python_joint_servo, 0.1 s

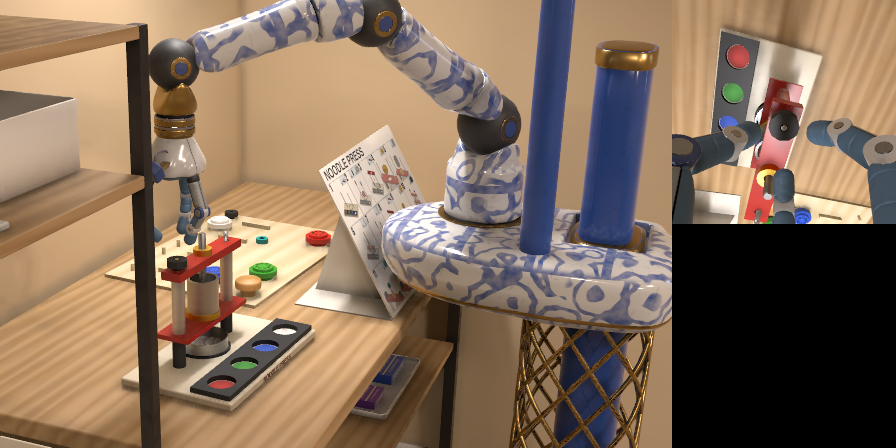R joints -57 48 -13 60 10 72 65, 435 460 242, 1 1 -100, 94 -33 1, 42, tips 0 -29 146, 25 14 146, -25 14 146. Torso joints 593. Base. Camera -262 1713 725, 32 -90 -31, -94 -34 3
arm.servo_j([-0.999, 0.832, -0.221, 1.053, 0.169, 1.263, 1.134])
arm.gripper.move(0.042)
arm.move_thumb(0.000, -0.029, 0.146)
arm.move_index(0.025, 0.014, 0.146)
arm.move_middle(-0.025, 0.014, 0.146)
torso.move(0.593)
base.move(0.000, 0.000, 0.000)

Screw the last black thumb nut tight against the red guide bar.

arm.servo_j([-0.989, 0.826, -0.220, 0.981, 0.168, 1.350, 1.137])
arm.move_middle(-0.024, 0.015, 0.147)
